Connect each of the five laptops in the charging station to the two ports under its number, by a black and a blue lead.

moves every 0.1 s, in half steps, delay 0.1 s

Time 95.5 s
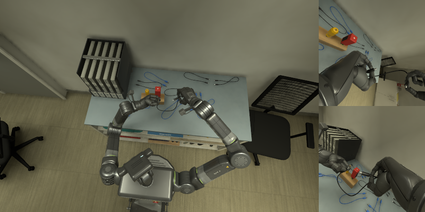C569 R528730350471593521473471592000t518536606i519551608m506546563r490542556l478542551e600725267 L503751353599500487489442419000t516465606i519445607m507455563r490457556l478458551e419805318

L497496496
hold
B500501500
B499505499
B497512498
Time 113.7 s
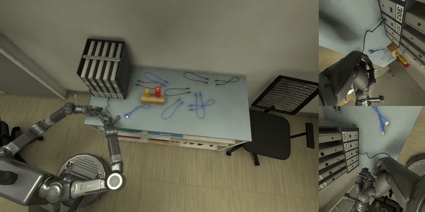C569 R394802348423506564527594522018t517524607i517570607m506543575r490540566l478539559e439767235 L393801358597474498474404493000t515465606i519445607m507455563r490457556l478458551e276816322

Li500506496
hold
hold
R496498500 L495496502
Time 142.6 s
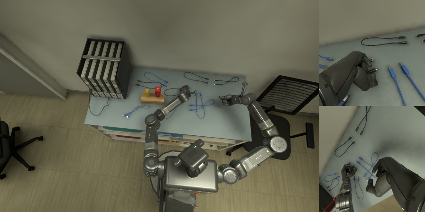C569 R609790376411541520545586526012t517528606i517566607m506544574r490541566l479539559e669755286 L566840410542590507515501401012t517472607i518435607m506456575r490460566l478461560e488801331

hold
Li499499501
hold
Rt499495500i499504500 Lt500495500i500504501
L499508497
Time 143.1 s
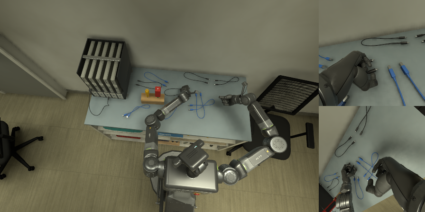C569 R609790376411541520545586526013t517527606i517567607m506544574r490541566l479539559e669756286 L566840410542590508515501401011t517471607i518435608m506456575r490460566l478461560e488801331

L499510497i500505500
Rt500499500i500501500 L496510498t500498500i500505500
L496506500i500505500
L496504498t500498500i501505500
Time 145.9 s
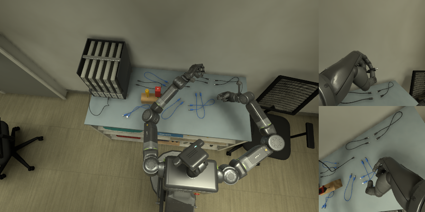C569 R606791378415553496536563569018t517524606i517570607m506544574r490541566l479539559e668759289 L580759416589543513491546412000t518465606i519445608m507455563r490457555l478459551e486783336

R479496509544444478500e489504517 L488380489525520466500
R477496508541446479500e488506518 L487384486525520466500
R478496507541446479500e488506518 L487390486522518471500
R478496507541446479500 L490400488516512479500
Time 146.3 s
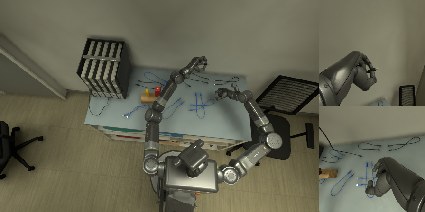C569 R602791380427567484514537592018t517524606i517570607m506544574r490541566l479539559e666760292 L578736414597522506491561421000t518465606i519445608m507455563r490457555l478459551e492780336

R478496507544444478500 L493404492511508488500
R477496506544446476500 L497414494
R477496506545448474500 L496418495
R475496505545450474500 L497420496501500498500
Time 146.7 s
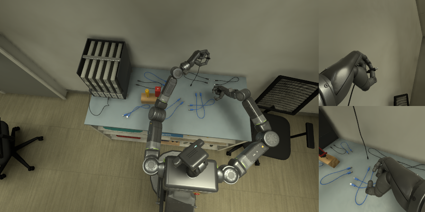C569 R599792381445582482482509598018t517524606i517570607m506544574r490541566l479539559e663762295 L578719414599517503491565425000t518465606i519445608m507455563r490457555l478459551e497770337

R475496505545450474500 L500424491
R476500503545452472500 L508432481
R476498503547452471500e492504511 L517450468e496468498
R475498500549454472500e494502506 L521472457500498500500e483496502
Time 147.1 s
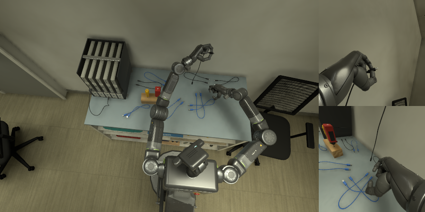C569 R595792383468595497448485584018t517524606i517570607m506544574r490541566l479539559e662764298 L580706410599516503492565425000t518465606i519445608m507455563r490457555l478459551e499760336

R475498500549456472500 L522490455e478512504
R475500500552458471500 L520498458
R475502500553460469500 L517500468
R477502501553462469500 L516498470
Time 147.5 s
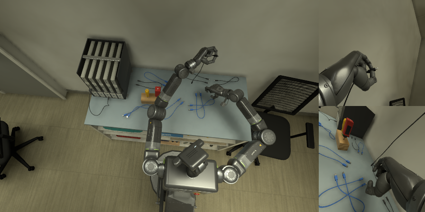C569 R591793385484596523423473559018t517524606i517570607m506544574r490541566l479539559e662765298 L585706404599516504492565425000t518465606i519445608m507455563r490457555l478459551e495762337

R475502500554464470500 L517496464
R476504498556466471500e506512492 L522498455
R476504498559466470500 L525498452500502500500
R477504501559468470500 L523498458
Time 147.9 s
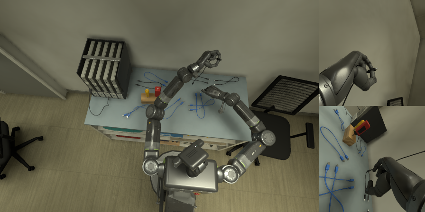C569 R588793386493583555408474529018t517524606i517570607m506544574r490541566l479539559e663767296 L589706396599516504492565425000t518465606i519445608m507455563r490457555l478459551e493763337

R477508501559470470500 L512498473
R477508501558470472500 L503498486
R477508501558470472500
R478508502558470472500e503520495
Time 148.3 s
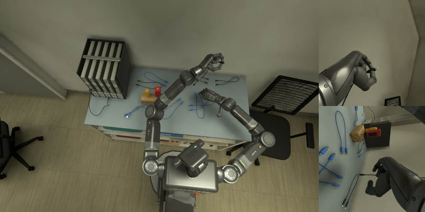C569 R584794388494562579401484504018t517524606i517570607m506544574r490541566l479539559e664772295 L591706394599516503492565424000t518465606i519445608m507455563r490457555l478459551e492763337

R482506504552474475500
R486506501543478480500
R490502502527486487500
hold
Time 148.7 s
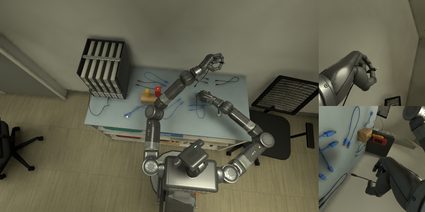C569 R581794389488538592401499487018t517524606i517570607m506544574r490541566l479539559e665775294 L591706394599516503492565424000t518465606i519445608m507455563r490457555l478459551e492763337

R496498498504498497500
hold
hold
hold
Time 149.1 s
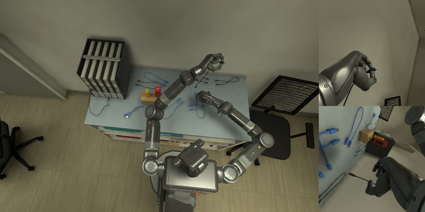C569 R581794389487537592401500486018t517524606i517570607m506544574r490541566l479539559e665775294 L591706394599516503492565424000t518465606i519445608m507455563r490457555l478459551e492763337

hold
L496498495
hold
hold
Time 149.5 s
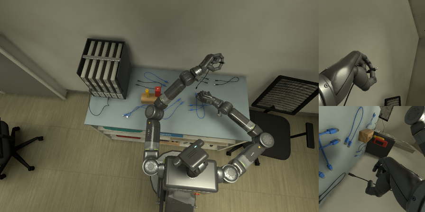C569 R581794389487537592401500486018t517524606i517570607m506544574r490541566l479539559e665775294 L591706394599516503492565425000t518465606i519445608m507455563r490457555l478459551e492763337

hold
hold
hold
hold
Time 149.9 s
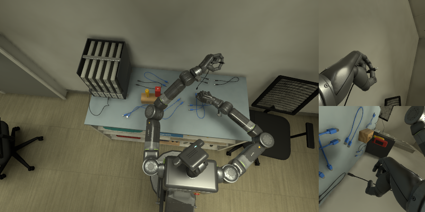C569 R581794389487537592401500486018t517524606i517570607m506544574r490541566l479539559e665775294 L590706394599516503492565424000t518465606i519445608m507455563r490457555l478459551e492763337

hold
hold
hold
hold
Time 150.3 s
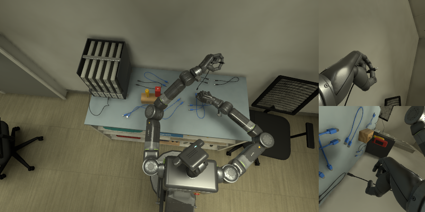C569 R581794389487537592401500486018t517524606i517570607m506544574r490541566l479539559e665775294 L590706394599516503492565424000t518465606i519445608m507455563r490457555l478459551e492763337

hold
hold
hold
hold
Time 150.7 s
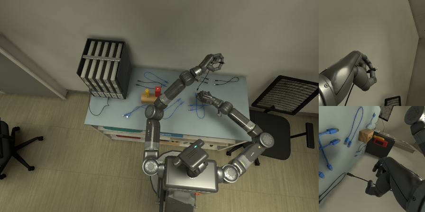C569 R581794389487537592401500486018t517524606i517570607m506544574r490541566l479539559e665775294 L590706394599516503492565424000t518465606i519445608m507455563r490457555l478459551e492763337

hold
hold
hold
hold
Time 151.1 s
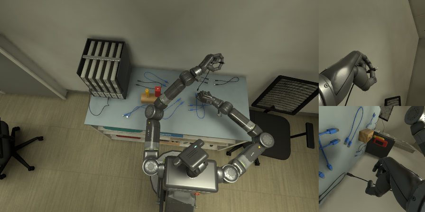C569 R581794389487537592401500486018t517524606i517570607m506544574r490541566l479539559e665775294 L590706394599516503492565424000t518465606i519445608m507455563r490457555l478459551e492763337

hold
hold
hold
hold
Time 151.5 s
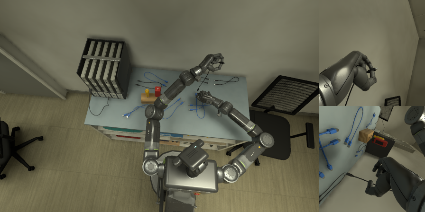C569 R581794389487537592401500486018t517524606i517570607m506544574r490541566l479539559e665775294 L590706394599516503492565424000t518465606i519445608m507455563r490457555l478459551e492763337

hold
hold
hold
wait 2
R499514511500490500500
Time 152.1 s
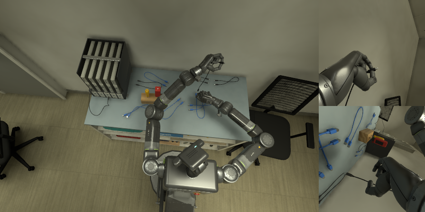C569 R581795389487537592401500486018t517524606i517570607m506544574r490541566l479539559e665775294 L590706394599516503492565424000t518465606i519445608m507455563r490457555l478459551e492763337

R501528523501480498500
R503546538501470498500
R502556547500460500500
R502564551500456500500
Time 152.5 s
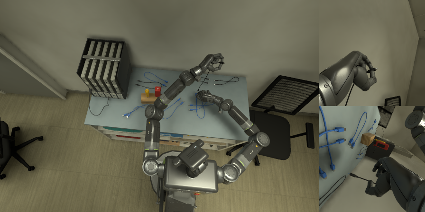C569 R582803396472538588405501470018t517524606i517570607m506544574r490541566l479539559e660786298 L591706394599516503492565424000t518465606i519445608m507455563r490457555l478459551e492763337

R501556546502460501500
R499540531502470501500
R499520515
hold
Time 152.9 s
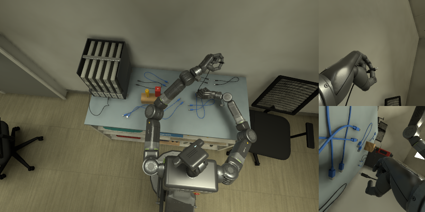C569 R581812403453537580413500450018t517524606i517570607m506544574r490541566l479539559e649795305 L590706394599516503492565424000t518465606i519445608m507455563r490457555l478459551e492763337

R496498498501500498500
hold
hold
R494498508
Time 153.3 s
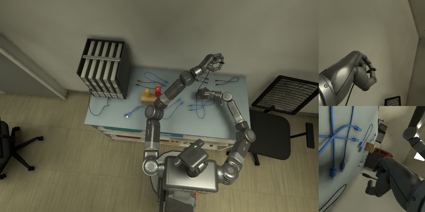C569 R581812402454537581413500450018t517524606i517570607m506544574r490541566l479539559e649795305 L591706394599516503492565425000t518465606i519445608m507455563r490457555l478459551e492763337

R486496518
R482496522
R483496518
R490498510
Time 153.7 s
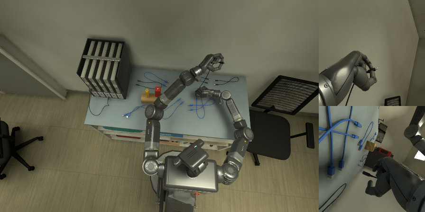C569 R579812406454537581413500450018t517524606i517570607m506544574r490541566l479539559e645794308 L590706394599516503492565424000t518465606i519445608m507455563r490457555l478459551e492763337

R495496504
R497496501
hold
hold
